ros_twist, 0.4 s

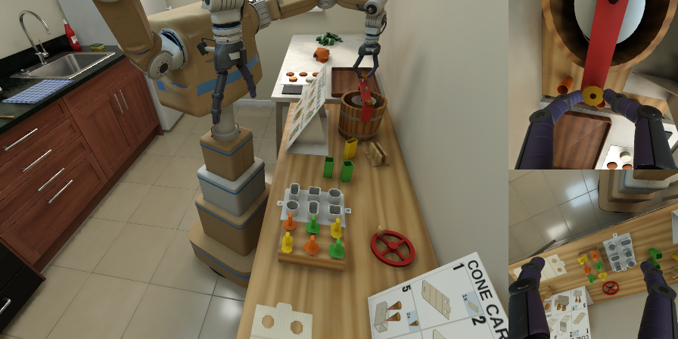R 342 -299 454, 0 0 -100, 0 100 0, 126, tips 0 -74 146, 0 74 147. L 428 545 238, 0 0 -100, -80 -60 0, 23, tips 0 20 145, 0 -20 146. Base. Camera 740 -762 760, -47 60 -65, 82 57 -6

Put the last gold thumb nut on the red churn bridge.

right_twist: {linear: {x: 0.000, y: 0.000, z: 0.000}, angular: {x: 0.00, y: 0.00, z: 0.00}}
right_gripper: {position: 0.126}
right_thumb: {thumb_x: 0.000, thumb_y: 0.000, thumb_z: 0.000}
right_index: {index_x: 0.000, index_y: 0.000, index_z: 0.000}
left_twist: {linear: {x: 0.000, y: 0.000, z: -0.023}, angular: {x: 0.00, y: 0.00, z: 0.00}}
left_gripper: {position: 0.008}
left_thumb: {thumb_x: 0.000, thumb_y: 0.000, thumb_z: 0.000}
left_index: {index_x: 0.000, index_y: 0.000, index_z: 0.000}
cmd_vel: {linear: {x: 0.000, y: 0.000}, angular: {z: 0.000}}
